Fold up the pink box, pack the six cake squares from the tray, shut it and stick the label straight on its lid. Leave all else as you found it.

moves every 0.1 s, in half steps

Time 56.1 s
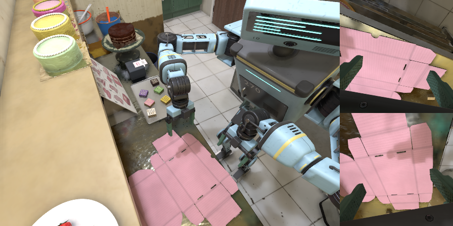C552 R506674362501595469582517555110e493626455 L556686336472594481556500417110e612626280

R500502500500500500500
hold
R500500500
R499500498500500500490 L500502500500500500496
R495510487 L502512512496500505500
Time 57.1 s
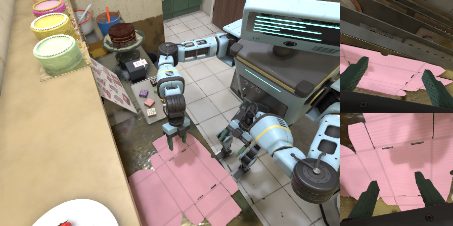C552 R500686345501594466581519555055e494633442 L560700351453582468556499417092e595635291

R473560415 L514566560481500528500e417578592
R474560417495498503475 L503572539484500525500e446574577
R474558414492498502500 L495576516487500518500e470560554
R473560415492500502480 L487572500491500514497e488546533
R473554419495500503500 L477558487494502510497e499526512
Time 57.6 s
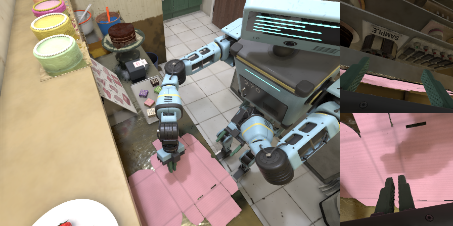C552 R493702322501592462581522555007e502643422 L559718358439567458557500418089e581653309

R476550425495500503492 L469542480e506506494
R482538441495500503500 L467530477e507496487
R486526460 L471522479
R490514478496500502500 L482512487
hold
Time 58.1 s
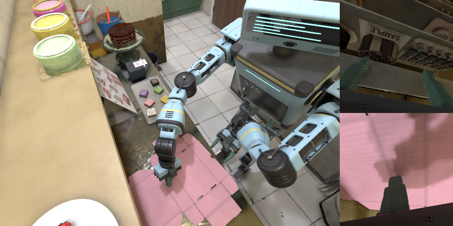C552 R490710311500591459580524555000e513649406 L552724353438566458556500417089e583653307

L500500500
R500500500500500500500
hold
hold
hold
R500504500
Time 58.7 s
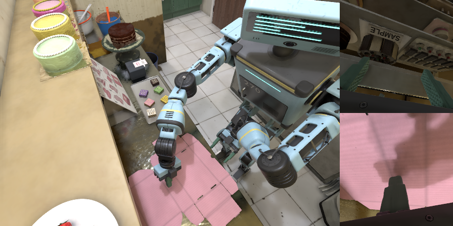C552 R490710311500591459580524554000e514649406 L552724353438566458556500417089e583653307

R500508500
R500510500
R500510500
R500510500
R500510500
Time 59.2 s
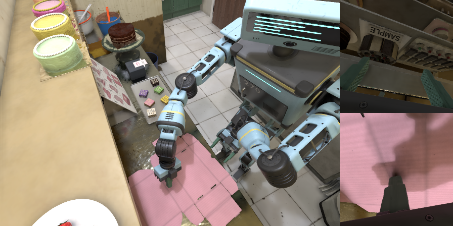C552 R490712311500591459580524555000e514650406 L552724353438566458556500417089e583653307

R498510501
R498510501
R500500500
hold
hold
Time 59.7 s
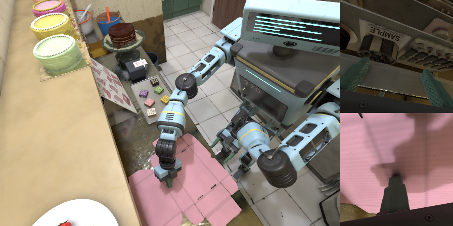C552 R490713311500591459580524554000e514651406 L552724353438566458556500417089e583653307

hold
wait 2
R501504506502500499500
R504506512503500496500
R512508527506500490500
R523508542510500485500
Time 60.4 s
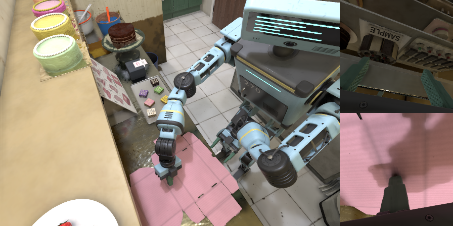C552 R491713313503592460581521555000e513651408 L553724353438566458556500417089e583653307

R527508551513500482500
R530510552513500482500
R530510552513500482500
R528510548512500484500
R517514532510500488500
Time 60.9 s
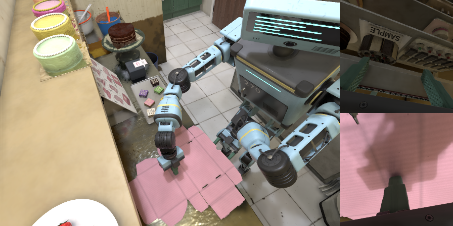C552 R498713326517594470583503556000e507652417 L552724353438566458556500417089e583653307

R508516514
hold
hold
L501476493500504500500
L500450487500506500500
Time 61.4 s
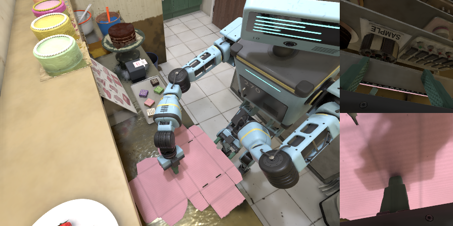C552 R498713327518594470583501556000e506652417 L553721352437566459554500416089e583652306

L490422478499506503500e509432470
R503516505 L474402473496504505500e512416467
L454392465495502507500e519408467
L437392459496500509500e527410470
L422402451494500510500e531416472
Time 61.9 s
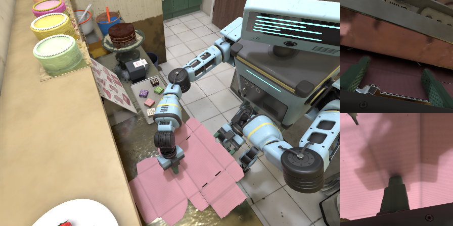C552 R498713327518594470583502556000e506652417 L543695344432562459552500414089e588631297

L412416445494498510500e531430477
L411438443494498510500e526452484
L417458447494500510500e518472491
L435472460495500507500
L459490474
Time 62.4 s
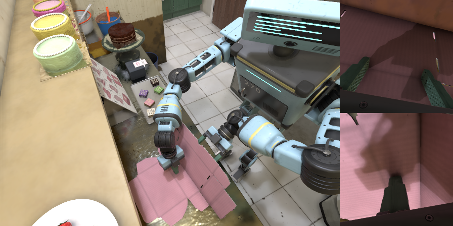C552 R498713327518594470583502556000e506652417 L523682332429554456553500415089e593619294

L494504497
L528518519503500496500
L558530537506500494500e491514505
L574540549507502492500e485522510
L579552555506502490500e475536518
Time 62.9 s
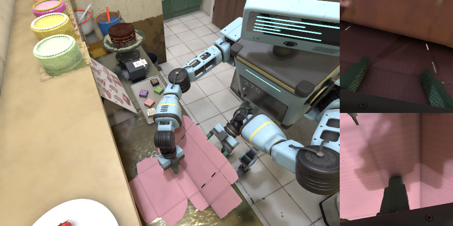C552 R498713327518594470583501556000e506652417 L535688339431559458552500415089e592622294

L578562558508500489500e469552523
L572554559509500486500e468550529
L566534560509500484500e470536532
L559504564512500480500e475520529
L546476561515500476500e481494524
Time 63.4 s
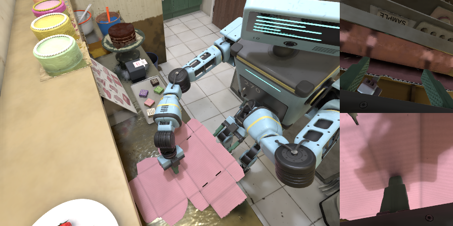C552 R498713327518594471583501556000e506652417 L553696355440572464552500414089e584632301

L517448541509500486500e485452524
R501512506 L486438512498500501500e492428515
R498488510e492486506 L464470479491500514500e502456504
R493458517e483470516 L452512453485500524500e507498492
R487422518 L447536440482500530500e503520494
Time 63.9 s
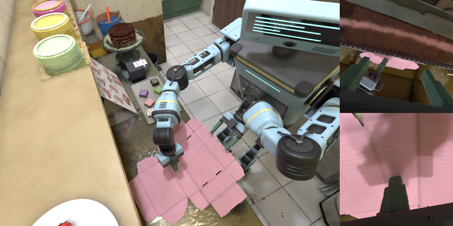C552 R497707329519594471583501556000e504650419 L547690352434564460552500415089e583623304

R480412526 L449548439480500531500e502538490
R465426541493500504500 L458558447483500527500e498554496
R450446554485500510500 L468562458485500524500e495556503
R437462565482500512500 L476560472489500517500e491550509
R434466567480500513500 L482554480491500514500
